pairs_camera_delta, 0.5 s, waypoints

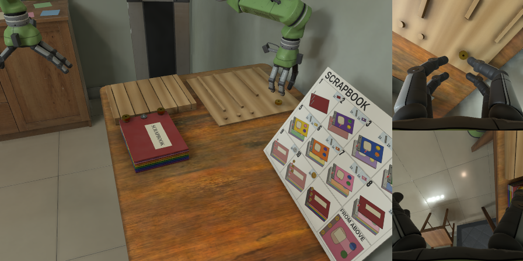R -489 -175 1011, 0 81 59, 100 -2 3, 126, tips 18 -100 127, 18 103 129, -18 101 129, -18 -103 128. L 297 -150 1161, -2 80 59, 62 -46 64, 35, tips 18 26 146, 18 -26 147, -18 -26 147, -18 26 146. Base. Camera 654, 0 -81 -59

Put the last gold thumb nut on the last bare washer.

R: position x=+0 y=+0 z=+0 thumb thumb_x=+0 thumb_y=-1 thumb_z=-1 index index_x=+0 index_y=+0 index_z=+0 middle middle_x=+0 middle_y=+1 middle_z=+0 ring ring_x=+0 ring_y=+0 ring_z=+0 | L: position x=+20 y=+11 z=+15 rotation rx=+0.1 ry=-3.8 rz=-3.3 grip=-1 thumb thumb_x=+0 thumb_y=+0 thumb_z=+0 index index_x=+0 index_y=+0 index_z=+0 middle middle_x=+0 middle_y=+0 middle_z=+0 ring ring_x=+0 ring_y=-1 ring_z=+0 | base forward=+0 left=+0 turn_left=+0.0
